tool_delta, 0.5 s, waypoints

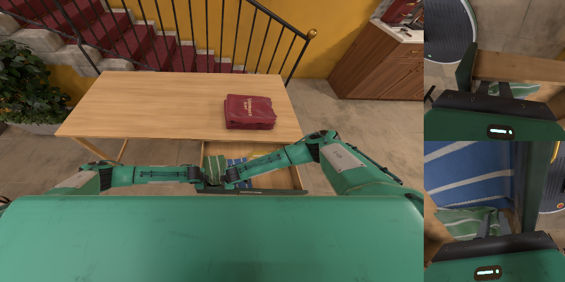R 80 867 256, -13 98 14, -1 14 -99, 21. L -41 863 256, 24 96 13, 2 -13 99, 21. Base. Head 0 57. Camera 1607, 0 84 54, 100 0 0

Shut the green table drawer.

R498504483500500500500 L497496484500500500500 B500499500 E501495
